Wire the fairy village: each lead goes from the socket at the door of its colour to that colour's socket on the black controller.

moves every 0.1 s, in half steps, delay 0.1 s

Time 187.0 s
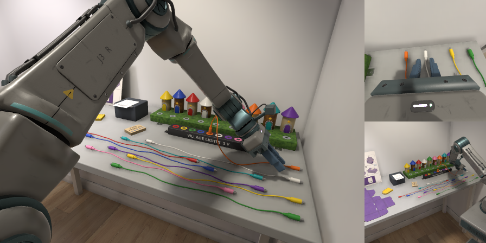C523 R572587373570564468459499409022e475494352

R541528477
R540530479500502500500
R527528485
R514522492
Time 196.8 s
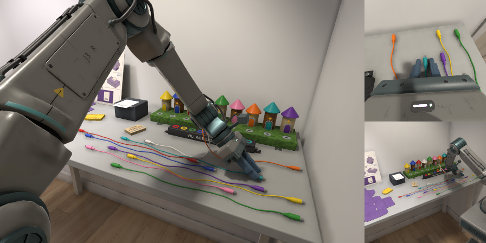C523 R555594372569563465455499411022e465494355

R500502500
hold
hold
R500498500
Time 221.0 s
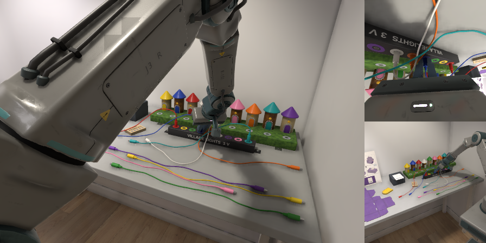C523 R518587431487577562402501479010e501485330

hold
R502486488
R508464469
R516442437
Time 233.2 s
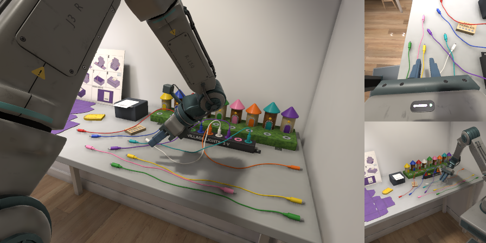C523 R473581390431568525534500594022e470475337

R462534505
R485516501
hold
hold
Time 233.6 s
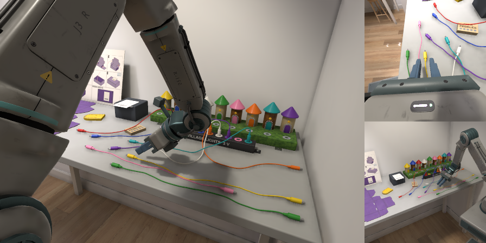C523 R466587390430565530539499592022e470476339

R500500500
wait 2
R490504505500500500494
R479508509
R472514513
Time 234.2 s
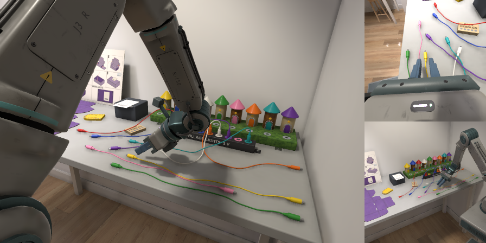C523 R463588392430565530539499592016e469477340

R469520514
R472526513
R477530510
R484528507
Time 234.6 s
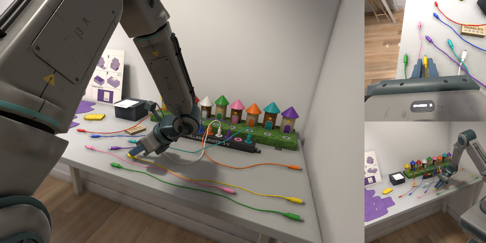C523 R458594394430565530539499592016e468479343

R492522503
hold
R500504500500500500484
hold
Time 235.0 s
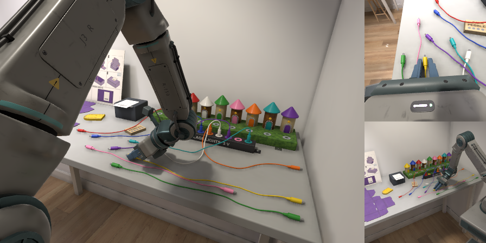C523 R457596394430564530539499592010e468481345

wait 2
R502496501
R502474501
R503444503500498496500
R510418506496488483500e462448455
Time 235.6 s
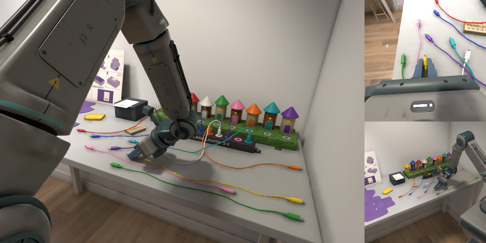C523 R458592394430565530539500592010e467478342

R521410512488480470500e445448453
R529422520486472458500
R536436524486470452500
R542450531490468449500
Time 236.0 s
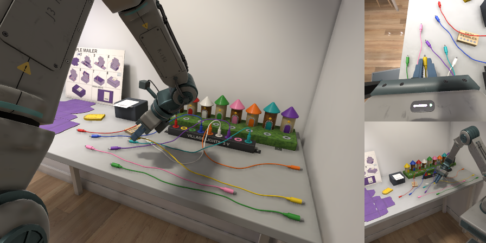C523 R463575398446583513522499598010e456470334

R548456538492468448500
R552466544495468447500
R557472548497468445500
R559478553501468447500
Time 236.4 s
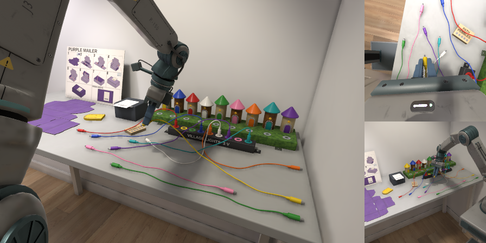C523 R472567405474596501503500600010e448471336

R559482557504468446500
R561486560507468447500
R560488562510468446500
R559490563514468447500e457528522
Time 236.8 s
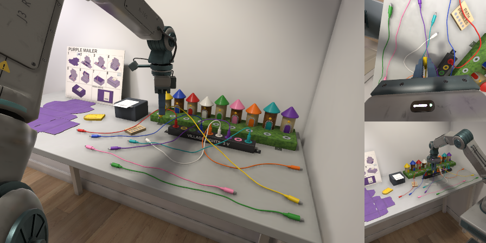C523 R484563416510599502480500598010e442476341

R557492569516468448500
R553502570519468450500
R549516568521468452500
R542548559521472457500
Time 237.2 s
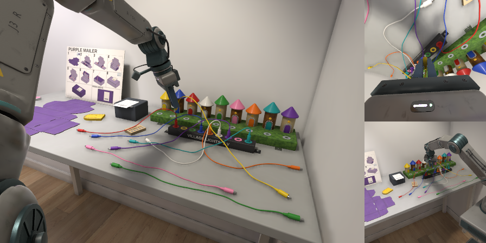C523 R496562432545587521457501590010e433482345

R530576550520476465500
R516586530512486479500
R508574512505494491500
R504548500
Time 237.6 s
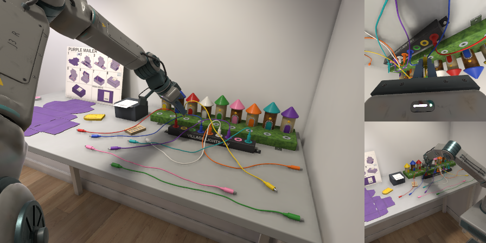C523 R500575439555576534447501585010e428493351

R503524497
R501506498
hold
hold
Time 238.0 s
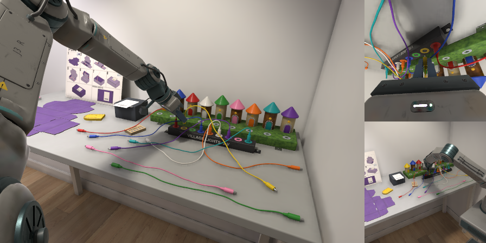C523 R500580439555576534446501584010e428494352

R501508498
R501514498500502500500
R501520498
R500520500
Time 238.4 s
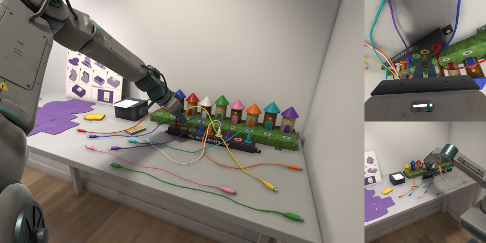C523 R500582439556576534447501585010e427495353

R500522500
R500524500
R499530497
R499534497
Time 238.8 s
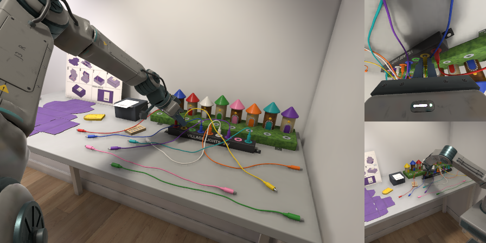C523 R500584439556575535447500585010e426497354

R499534497
R499524497
R499510497
R501498498
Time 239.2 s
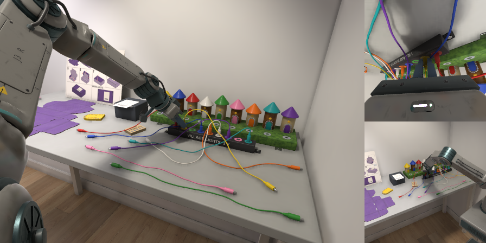C523 R500586439557575535447501585010e426498354

R501496498
hold
hold
R500500500
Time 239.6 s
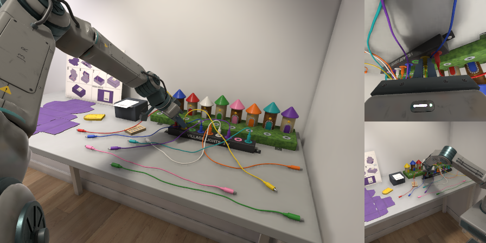C523 R500586439555576534447501585010e427497354

hold
hold
hold
R500500500500500500512
hold
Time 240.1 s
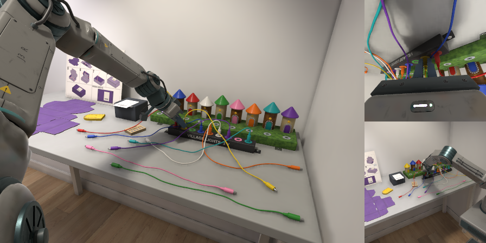C523 R500586439556576534447501585010e427497354

hold
hold
R493492495
R480472486
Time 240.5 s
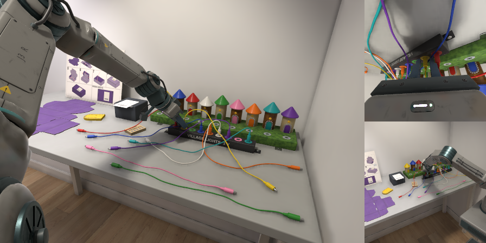C523 R500585439556576534447501585022e427497354

R461450474499502504500
R440432460495508513500
R430430454489516524500
R431442452482526536500
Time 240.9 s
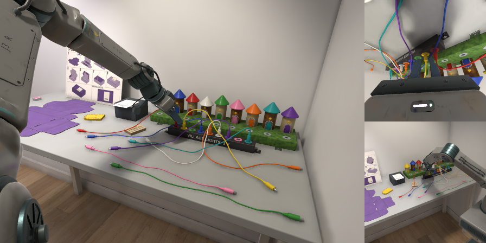C523 R491575433552580530450500587022e423486345

R432460454479530543500
R432474454479532550500
R430480454481532550500
R427486455484532552500
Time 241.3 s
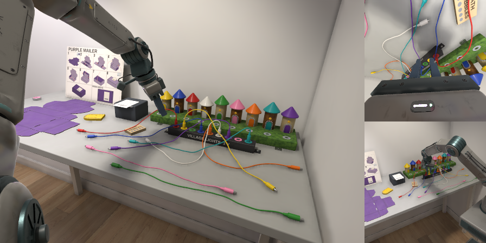C523 R478567424530595510469500595022e430479341

R425494456488532553500
R423502455490534554500
R424508458494534555500
R423514462496532554500
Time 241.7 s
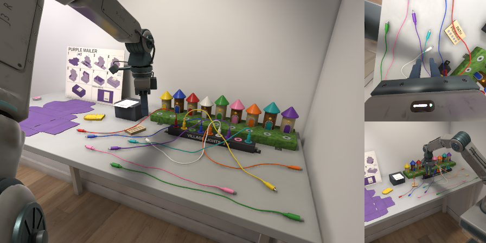C523 R463567415496600500491499600022e437474338

R424518462500532556500
R427520466503532555500
R431524469507534554500
R431528473510534553500e530490488
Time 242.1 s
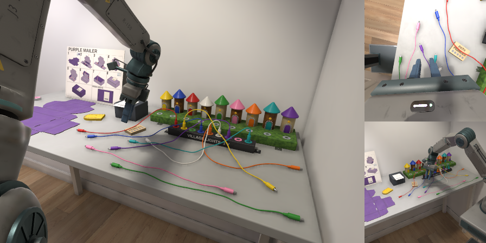C523 R448571408461592506513499599022e444470334

R432532476512532552500e529496496
R431542480515530551500e530508511
R436552484514528542500
R446560490509518527500
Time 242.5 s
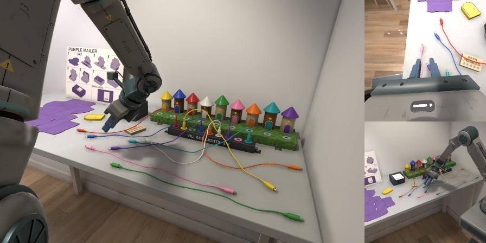C523 R432580403433569527537499593022e450471335

R460554498504508512500
R478534500
hold
R500500500502500501500
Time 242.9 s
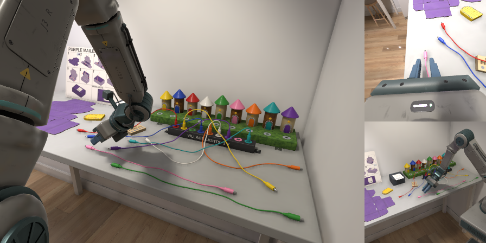C523 R427587403430565531540500591022e450475340

hold
hold
hold
R484508507
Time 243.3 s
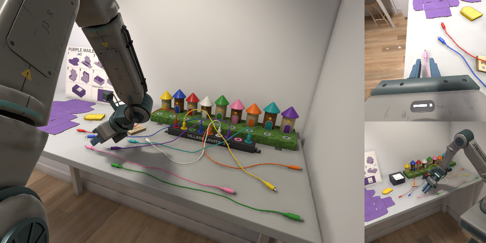C523 R427587403430564532540499591022e450475340

R471518514498500499500
R459530518
R462534520
R473530513
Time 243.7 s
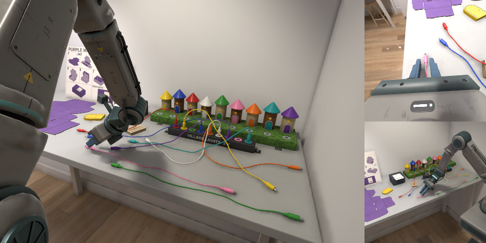C523 R420592406430565531540500592022e447479344

R487524506
R497512501
R500504500500500500478
hold
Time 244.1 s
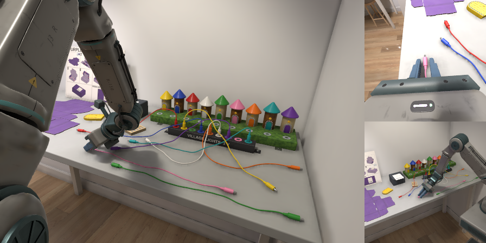C523 R418595407430565531540500592011e447481346

hold
R500500500
R502496501
R506472500
R515442499501498498500
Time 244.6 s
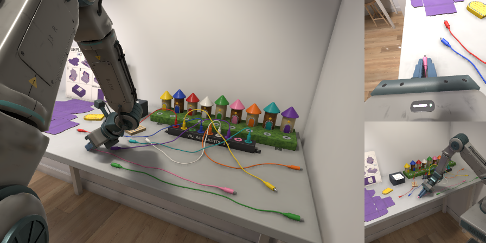C523 R418594407430565531540500592010e447480345

R542418497498494493500
R571410495495490485500e506450446
R599420493489482472500e501460453
R617436491485474460500e497474469
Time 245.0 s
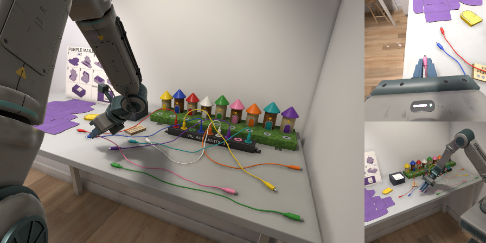C523 R431577406435572524534499594010e448471335

R631452493484468451500e497488486
R641464494488468448500e496498499
R646472494490466447500
R648478495493466446500
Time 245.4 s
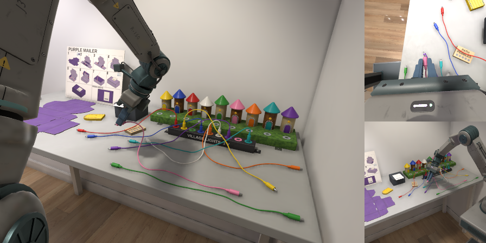C523 R458569405461592506513499599010e448469333

R651484498497466445500
R652486501499468446500
R652488505504468446500
R652490507506466445500
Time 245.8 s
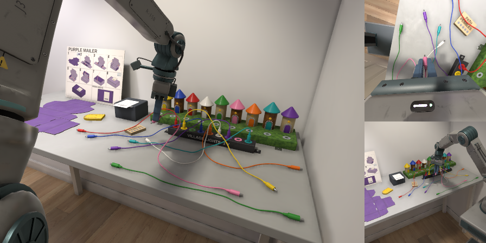C523 R485565404491600499493500600010e449471335

R653492509508466445500
R653490514512466447500e502510511
R651492520516466448500
R647492524518466449500
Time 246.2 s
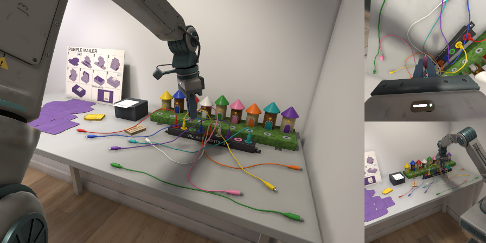C523 R515563406526596508470500595010e450472337

R646498533521468450500
R639510541522470455500
R609546544517478466500
R577580540511486476500
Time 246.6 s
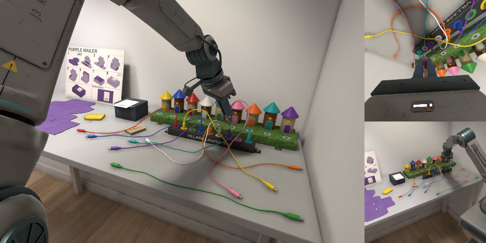C523 R543563413551581528451501587010e458477342

R540592528507492488500
R516580515
R501548503
R497524501
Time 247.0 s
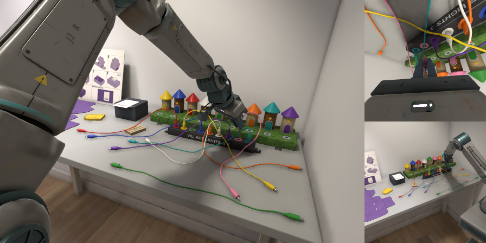C523 R550578418555576534447501585010e463486349

hold
hold
hold
R501508498
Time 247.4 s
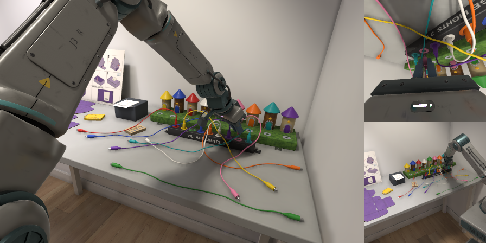C523 R550580418555576534447501585010e463486349

R501516496
R501520496
R501520498
R498520499
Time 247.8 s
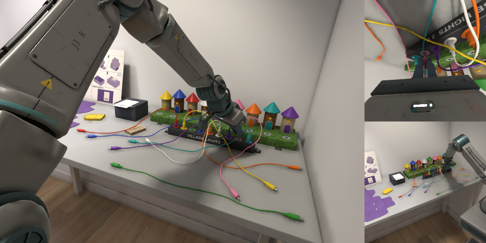C523 R550583417555576534447501585010e464487350

R498524499
R498532499497500501500
R498534499
R498532499
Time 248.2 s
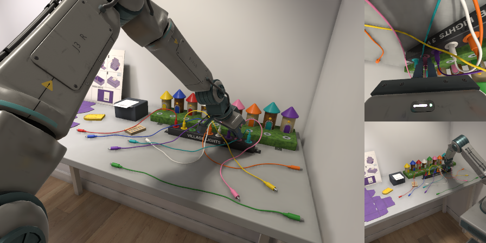C523 R550585417556575535447501584010e464489351

R499524497
R499512497
R501500498
R501498498
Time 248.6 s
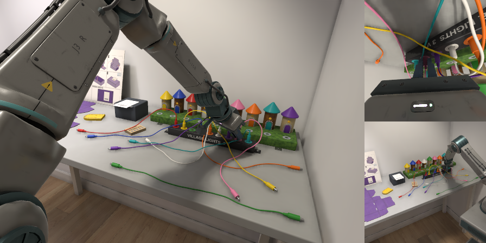C523 R550586417556575534447501584010e463489351

hold
hold
R501498498500500500512
hold
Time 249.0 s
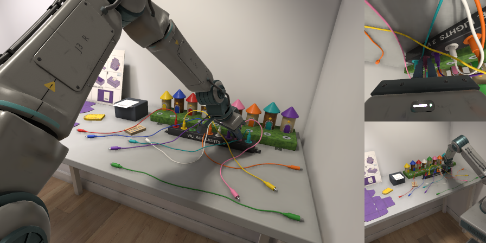C523 R550586417555576534447501585015e464488351

hold
hold
R491490496
R476470484
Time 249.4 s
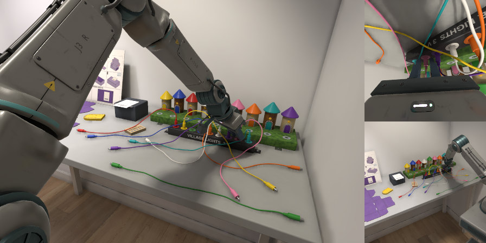C523 R550585417555576534447501585022e464488350

R453448471497502503500
R431432456493508512500
R415438448486516525500
R410456444481524538500
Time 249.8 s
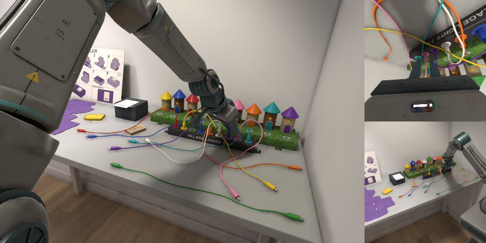C523 R537573409551582528451501587022e454477342

R411476447478530545500
R412488451479532550500
R407496451480532552500
R405500453484532554500
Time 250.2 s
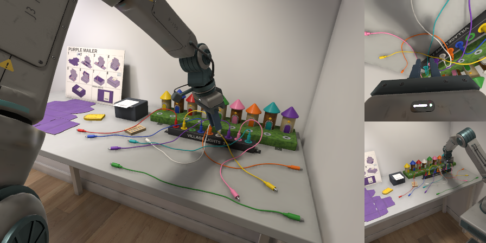C523 R522570400529595510467500594022e453472337

R407504453485532554500
R406506455489532556500
R405510457494532555500
R404510459496532556500
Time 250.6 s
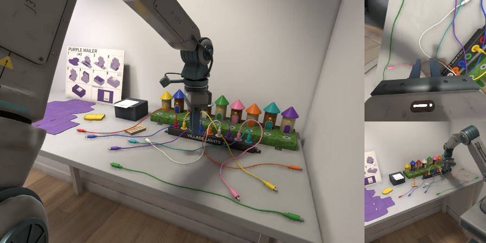C523 R503571391494600499489500599022e457469333

R403512463498532555500
R406514466502532556500
R407516469506532556500
R409518469509532555500
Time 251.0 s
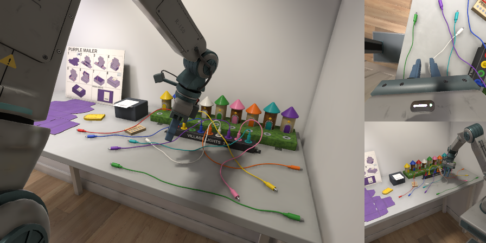C523 R484574384458591505511500599022e462467329

R408526473511530554500e526504499
R405536474512530552500
R414546480510524540500
R430552488507514522500
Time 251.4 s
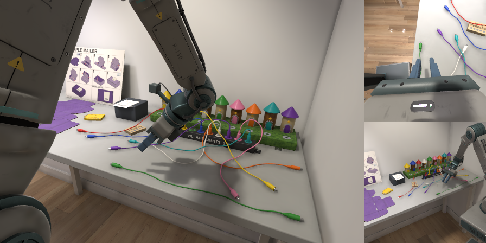C523 R465580379432570523531499595022e467469330

R455544494503506508500
R477526498
hold
R500500500
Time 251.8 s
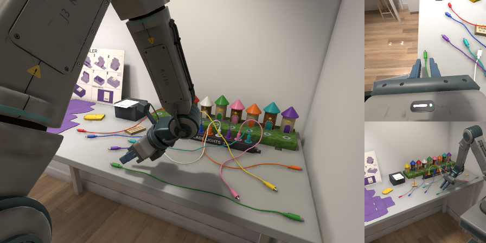C523 R457587378429565527535499594022e468471334

hold
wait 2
R485510505
R470520512499500502500
R459530517
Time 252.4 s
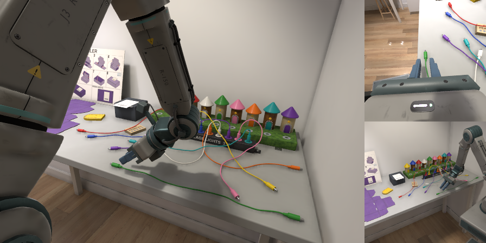C523 R456588378429565527535499594022e467472335

R461532517
R472530511
R485524505
R497514501
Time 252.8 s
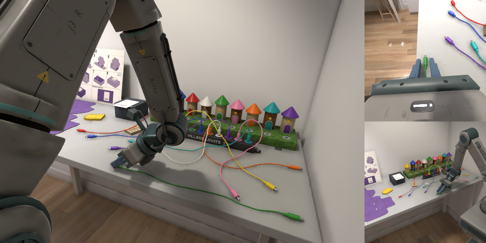C523 R449595381428564527535500594022e466476340

R500506500500500500478
hold
hold
hold
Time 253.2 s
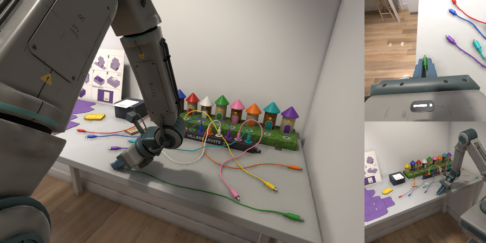C523 R449595381428564527535500594010e466477340

R502498501
R503474503
R507442505499498497500
R519414512495490485500
